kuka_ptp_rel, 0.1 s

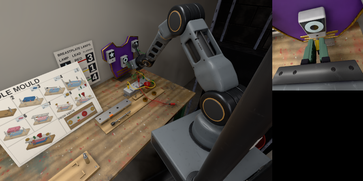R joints 0 44 100 142 27 25, 681 58 132, 81 29 -51, 33 -94 0, 11. Torso joints 575. Base. Camera -120 401 618, 70 -34 -63, -45 -89 -2

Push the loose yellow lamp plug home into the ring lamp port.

PTP_REL {A1 -0.08, A2 0.26, A3 -0.46, A4 -0.12, A5 -0.19, A6 0.21}
GRIP(0.5)
